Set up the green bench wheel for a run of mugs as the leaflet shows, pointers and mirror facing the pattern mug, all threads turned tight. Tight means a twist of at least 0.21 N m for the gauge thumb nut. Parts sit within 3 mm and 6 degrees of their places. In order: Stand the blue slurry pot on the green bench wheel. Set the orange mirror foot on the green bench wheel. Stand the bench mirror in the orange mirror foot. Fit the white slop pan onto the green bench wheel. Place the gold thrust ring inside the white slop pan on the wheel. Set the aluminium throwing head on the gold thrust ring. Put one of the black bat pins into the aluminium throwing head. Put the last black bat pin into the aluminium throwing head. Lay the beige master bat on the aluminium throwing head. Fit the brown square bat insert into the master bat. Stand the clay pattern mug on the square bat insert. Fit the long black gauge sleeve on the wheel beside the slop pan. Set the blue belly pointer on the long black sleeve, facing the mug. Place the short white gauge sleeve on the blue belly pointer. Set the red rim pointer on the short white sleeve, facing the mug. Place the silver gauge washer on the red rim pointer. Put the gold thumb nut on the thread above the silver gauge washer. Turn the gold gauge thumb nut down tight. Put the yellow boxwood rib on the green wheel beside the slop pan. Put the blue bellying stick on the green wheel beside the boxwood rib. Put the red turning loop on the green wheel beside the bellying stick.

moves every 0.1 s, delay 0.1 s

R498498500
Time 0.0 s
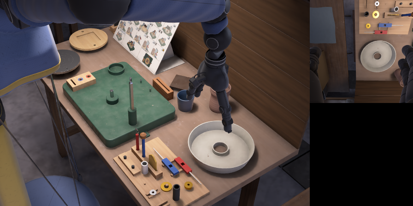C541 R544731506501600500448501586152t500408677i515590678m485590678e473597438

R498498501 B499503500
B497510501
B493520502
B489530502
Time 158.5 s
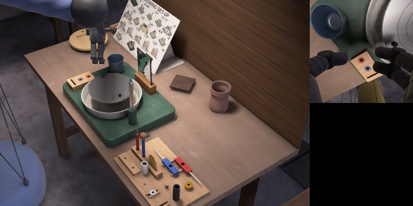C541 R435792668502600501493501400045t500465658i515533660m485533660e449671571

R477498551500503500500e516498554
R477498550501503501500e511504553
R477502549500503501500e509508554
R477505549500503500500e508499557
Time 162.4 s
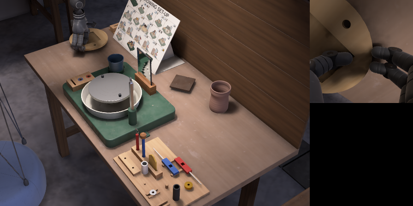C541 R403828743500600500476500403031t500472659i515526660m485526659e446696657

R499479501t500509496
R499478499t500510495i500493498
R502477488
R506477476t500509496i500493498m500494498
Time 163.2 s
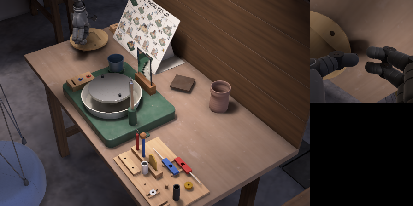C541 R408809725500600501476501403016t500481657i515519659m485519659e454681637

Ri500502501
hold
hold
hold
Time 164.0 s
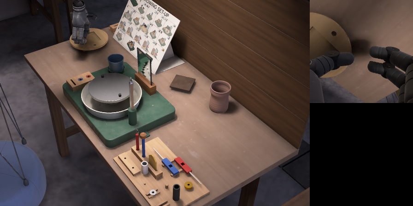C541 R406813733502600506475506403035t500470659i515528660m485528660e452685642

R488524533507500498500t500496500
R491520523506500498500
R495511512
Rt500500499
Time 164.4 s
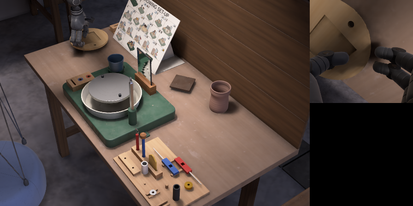C541 R403822743504599513475513404044t500466659i515533660m485533660e450693648

hold
hold
hold
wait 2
R498499500
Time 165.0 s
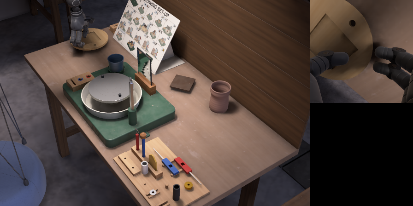C541 R403821743504599513475514404044t500466658i515533660m485533660e450693648

hold
hold
hold
R499509501e500504499
R499519501501501500500e498510500
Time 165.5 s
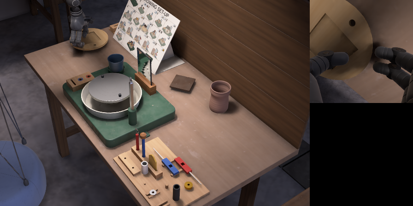C541 R403822744504599513475514404044t500466658i515533660m485533660e449693648

R499522500e497515499
R499518499
R499510500
hold
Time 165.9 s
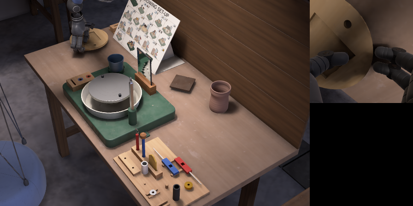C541 R403831743504599514474514404044t500466658i515533660m485533660e448698648

hold
Rt500505500i500496500m500496500
Rt500513500i500488500m500488500
Ri500488500
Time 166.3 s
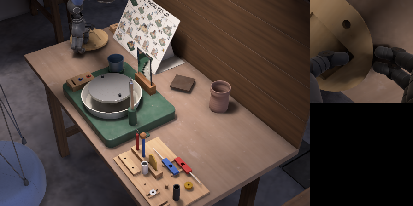C541 R403831744504599514474515404033t500472659i515528661m485528660e448698648

Rt500510500i500488500m500488500
Rt500500498i500498498m500499499
Rt500505495i500494495m500495496
Rt500510492i500491493m500492494
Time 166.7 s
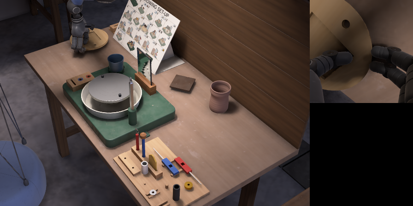C541 R403831743504599514474515404032t500472659i515526660m485526660e448698648

Rt500512493i500490495m500491495
Rt500514493i500488495m500490496
Ri500488496
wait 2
R498497500
R498496500
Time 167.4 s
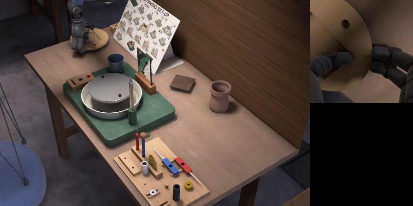C541 R403831743504599514474515405032t500472659i515526660m485525660e448698648

R499495500
R499495500
R499494501
R499495501
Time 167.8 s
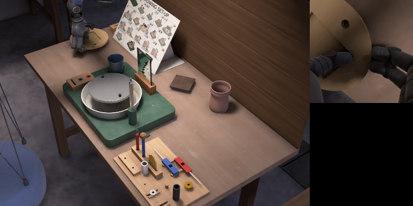C541 R403829743504599514474514404031t500471660i515526660m485525659e449697648

R498496500
R498497500
hold
hold
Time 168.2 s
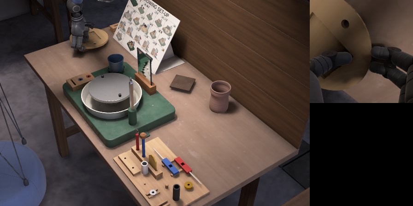C541 R403829743504599514474514404031t500471660i515525660m485525659e449697648

R499497500
R499495500
R499494500
R499494500
R499493500t500515491i500490497m500492498
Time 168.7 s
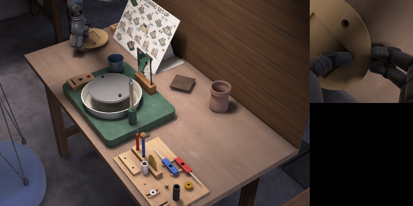C541 R403827743504599514474514404031t500471660i515525660m485524659e449696648

R499493500
hold
hold
hold
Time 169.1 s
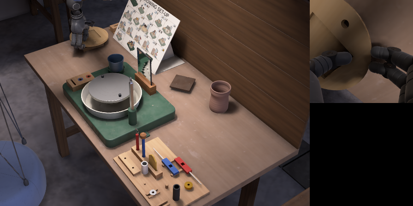C541 R403826743504599514474514404031t500471660i515525660m485525660e449695648

R501491492501499499500
R504483481
R508475471
R510470464501500500500
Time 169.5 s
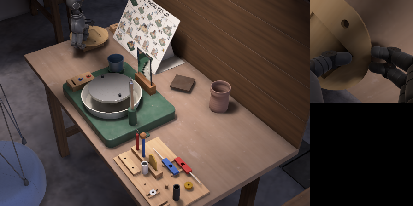C541 R405820736504599514475515404031t500471660i515525660m485525660e452691640

R512466462e510476453
R511466461501500500500e508474452
R511466461
R511468460
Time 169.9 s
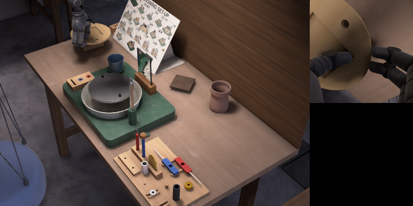C541 R410806719504599516475516404031t500471660i515525660m485525660e455680620

R513469459501499500500t500516490
R513472457
R513478454
R514483453500500499500e491486441
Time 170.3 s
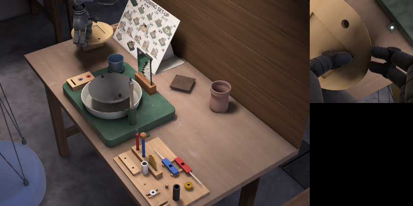C541 R416795700504599517476517404031t500471660i515525660m485525660e455673595

R514489452e488489439
R514493451501500500500
R514496451501500500500
R514498450
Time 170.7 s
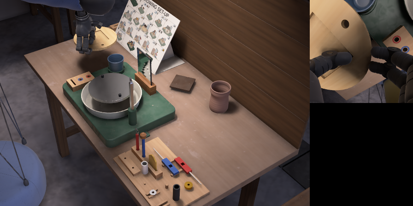C541 R423792679505598517476518404031t500471660i515525660m485525660e448670568

R515498450501500499500
R514498450
R514498451e467497443
R514498451e465496445
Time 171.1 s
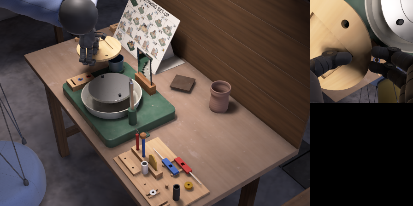C541 R430792657505598518477519405031t500471660i515525660m485525660e436670542

R514498451501499500500e460499444
R514498450
R514499450501500499500
R514498450
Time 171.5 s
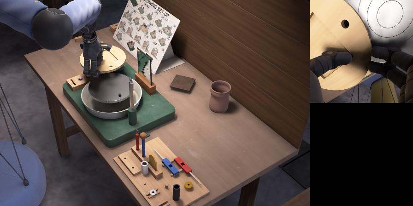C541 R437793635505598519478519404031t500471660i515525660m485525660e420670520

R514497450
R514498451
R514499452501500499500
R513500456
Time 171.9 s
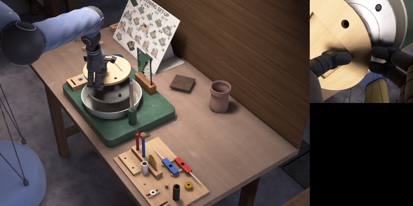C541 R444793611506598519478520405031t500471660i515525660m485525660e402670503

R508507469e476503484
R504512484t500516489i500491497m500493498e490503493
R501508495e497502499
R499501499e498500499
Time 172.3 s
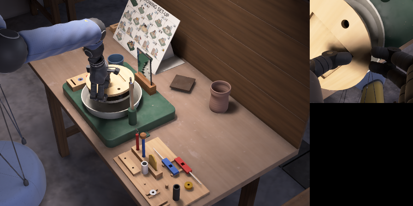C541 R446797604506598519478520405031t500472660i515526661m485525660e396670499

Re497500499
hold
hold
R500501501500499500500
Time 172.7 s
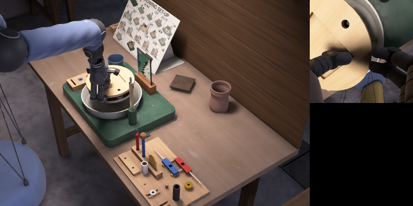C541 R446797604506598519478520405031t500472660i515526661m485525660e396670499

R500504502499498501500
R500505502499499501500
R499504502
R498503501
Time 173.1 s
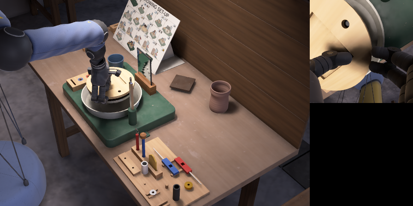C541 R447800605504598517479518404031t500472660i515526661m485525660e399671501

R498503500
R499505500
R499507500
hold
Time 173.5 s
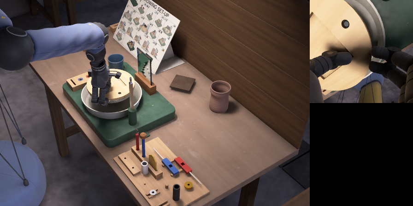C541 R447803605504598517479518404031t500472660i515526661m485525660e401671502

hold
hold
hold
R500499500500498500500
R501499500500496500500t500512493i500492498m500494499
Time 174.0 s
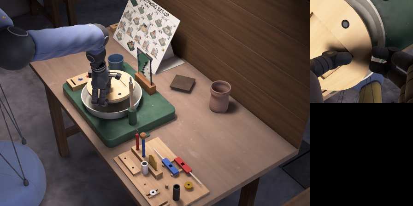C541 R447803604504598517480518404031t500472659i515526661m485525660e401671503

Rt500504498i500497500m500498500
Rt500499500i500501500m500501500
Rt500498500i500502500m500502500
Rt500496500i500504500m500504500
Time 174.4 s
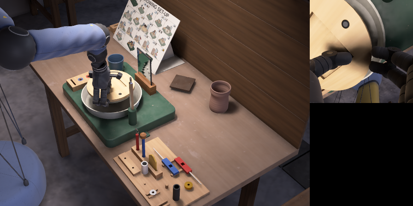C541 R447803604504598517482518403033t500471660i515526661m485526660e401671503

Rt500495500i500505500m500505500
Rt500494500i500506500m500507500
Rt500496499i500505499
hold
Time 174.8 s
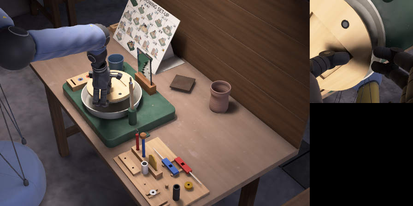C541 R447803604504598518482518403045t500465659i515532661m485533660e401671503

hold
R499497500t500498503i500505505m500505505
R498488500t500494511i500513518m500513517
R496477498t500479518i500516516m500516516
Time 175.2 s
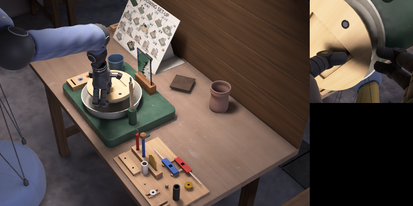C541 R447800604504598518482518403060t500461665i515543671m485543671e400671502

R491468495t500476514i500522511m500522511
R487463492e476501485
R485460491i500511501e474503484
R485462492
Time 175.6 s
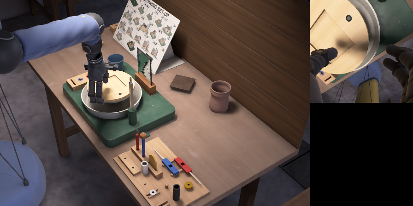C541 R442787601504598518482518403099t500439677i515560678m485560678e390671495

R488468494t500498499
R491477495
R494487498t500499500
hold
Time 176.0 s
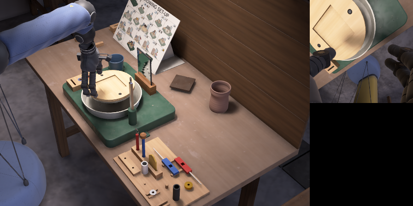C541 R439777599504598518482518403101t500437676i515561678m485561678e385671492

hold
R499499500
hold
hold
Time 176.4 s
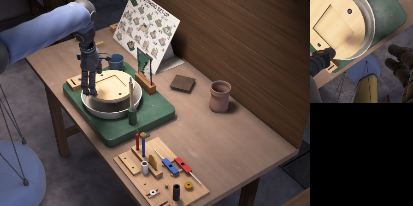C541 R439777599504598518482518403101t500437676i515561678m485561678e385671492

R498498500
hold
hold
R498498501
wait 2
B500499500
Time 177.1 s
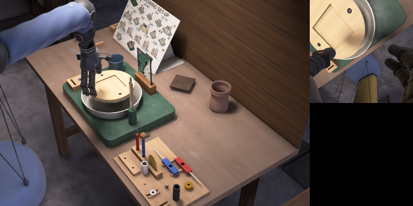C541 R439777599504598518482518403101t500437676i515561678m485561678e385671492

B500497500
B499493500
B498489500
B498486500
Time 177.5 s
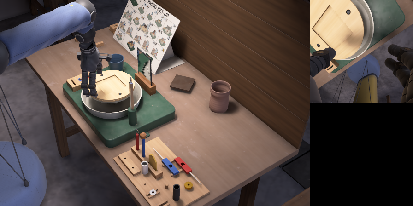C541 R440777596504598518482518403101t500437676i515561678m485561678e386671489

B498483499
B498479499
B497476500
B497473500
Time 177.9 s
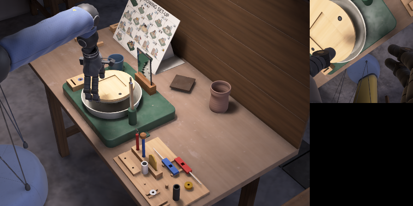C541 R445777587504598518482518403101t500437676i515561678m485561678e390671481

B497470499
B496467499
B496465499
B496463499
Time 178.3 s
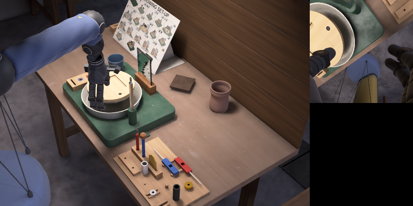C541 R451777573504598518482518403101t500437676i515561678m485561678e396671469

B495461499
B495459499
B495458499
B495458499
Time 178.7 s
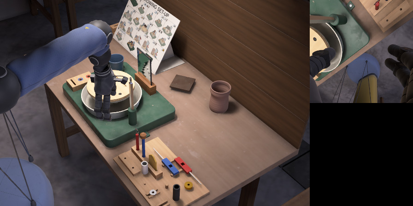C541 R458777559504598518482518403101t500437676i515561678m485561678e404671453

B495457499
B495456499
B495456499
B495457499
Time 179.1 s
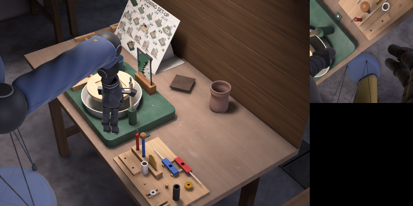C541 R467777542504598518481518403101t500437676i515561678m485561678e412671436

B495457499
B495458499
B495460499
B495461499
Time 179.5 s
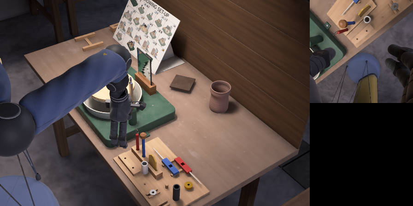C541 R476777523504598518481518404101t500437676i515561678m485561678e420671419

B496463500
B496465500
B496468499
B497470499
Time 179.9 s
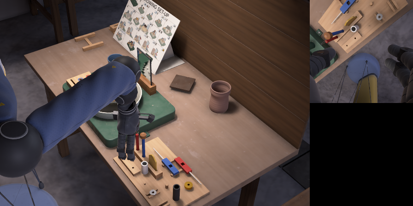C541 R482777510504598518481518404101t500437676i515561678m485561678e427671405

B497473499
B497476500
B497479500
B498482499
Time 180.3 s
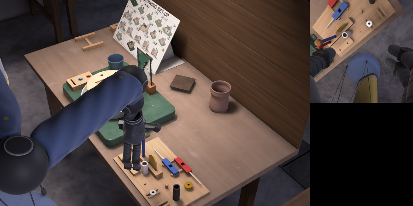C541 R487777500504598518481518404101t500437676i515561678m485561678e431671396

B499486499
B499490500
B499493500
hold
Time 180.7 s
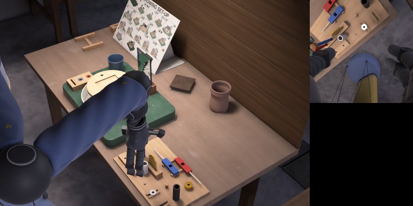C541 R489777497504598518481518404101t500437676i515561678m485561678e433671391

hold
hold
hold
R499499500
